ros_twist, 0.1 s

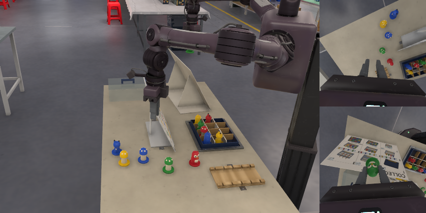R 540 -425 351, 0 0 -100, -80 60 0, 32. L 437 382 312, 0 -1 -100, 5 -100 0, 20. Base. Camera 83 1282 840, 31 -83 -46, -93 -36 3

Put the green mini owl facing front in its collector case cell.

right_twist: {linear: {x: -0.076, y: 0.100, z: -0.027}, angular: {x: 0.00, y: 0.00, z: -0.09}}
right_gripper: {position: 0.022}
left_twist: {linear: {x: 0.001, y: -0.004, z: 0.001}, angular: {x: 0.00, y: 0.00, z: 0.00}}
left_gripper: {position: 0.020}
cmd_vel: {linear: {x: 0.000, y: 0.000}, angular: {z: 0.00}}
